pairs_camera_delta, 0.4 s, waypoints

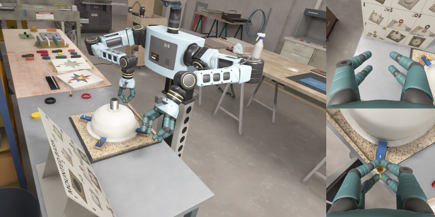R -206 -52 1281, -13 86 50, -99 -13 -3, 0, tips 19 -9 131, 19 6 131, -19 7 130, -19 -8 130. L -38 88 803, -52 85 -2, -72 -43 55, 38, tips 18 27 131, 19 -27 131, -19 -27 131, -19 27 130. Base. Camera 712, 13 -86 -50

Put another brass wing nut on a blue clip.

R: position x=-4 y=+24 z=-6 thumb thumb_x=+0 thumb_y=+9 thumb_z=-4 index index_x=+0 index_y=-15 index_z=-8 middle middle_x=+0 middle_y=-10 middle_z=-4 ring ring_x=+0 ring_y=+11 ring_z=-4 | L: position x=+0 y=+0 z=+0 rotation rx=-0.1 ry=+0.0 rz=-0.1 grip=-1 thumb thumb_x=+0 thumb_y=+0 thumb_z=+0 index index_x=+0 index_y=+0 index_z=+0 middle middle_x=+0 middle_y=+0 middle_z=+0 ring ring_x=+0 ring_y=+0 ring_z=+0 | base forward=+0 left=+0 turn_left=+0.0
